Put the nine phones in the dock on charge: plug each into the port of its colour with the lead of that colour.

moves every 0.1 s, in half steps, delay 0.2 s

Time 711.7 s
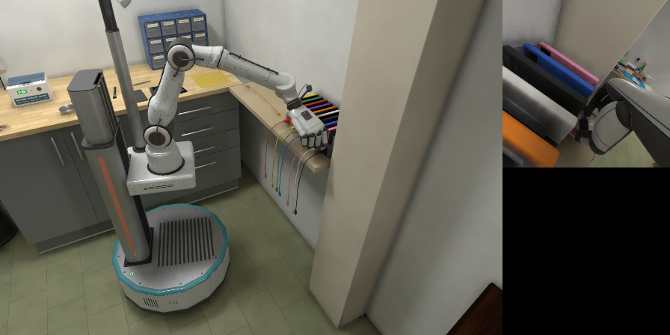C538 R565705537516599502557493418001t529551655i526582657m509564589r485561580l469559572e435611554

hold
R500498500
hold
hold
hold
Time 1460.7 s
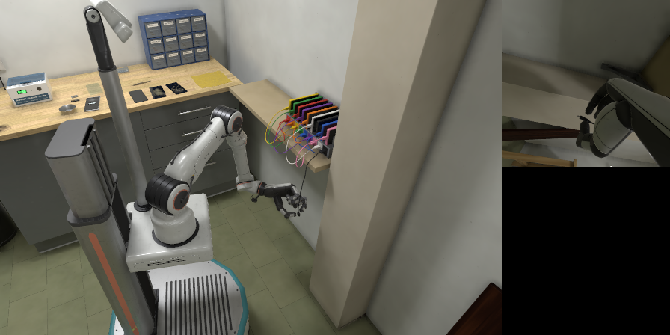C538 R552781516553532422585479549008t524546654i525588656m509562605r486557594l470555584e475664523

R489498515 B504490500
R489498517 B504491500
R491498515 B503492500
R491498513 B502493500
R493498511 B502494500
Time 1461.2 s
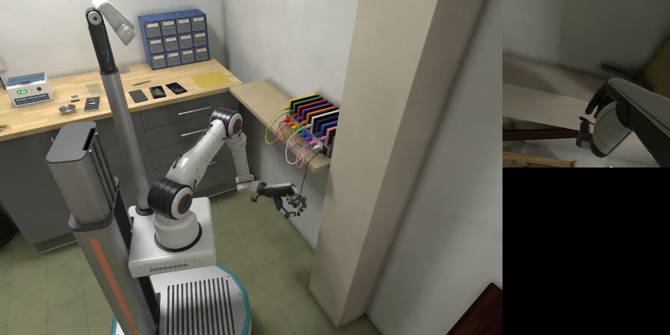C538 R552781517553532422585479549008t524546654i525588656m509562605r486557594l470555584e474665520

R493498509 B502494500
R495498506 B502495500
R494498504 B502496500
R496498504 B501497500
hold
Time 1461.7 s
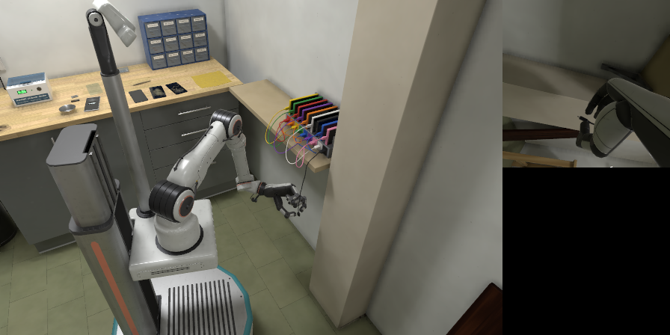C538 R552781517553533422585479549008t524546654i525588656m509562605r486557594l470555584e474665519

R498498500
hold
hold
R498498498500498500500
R496498498500492496500
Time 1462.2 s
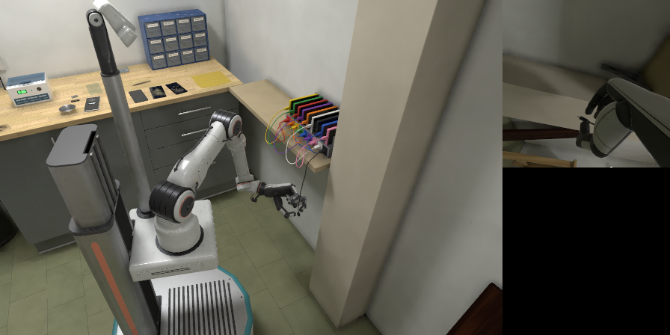C538 R552781517553533422585479549008t524546654i525588656m509562605r486557594l470555584e474665518

R494500500497482490500
R492500499497476486500
R492500499497474486500
R492500499497472486500
R492502499497472484500
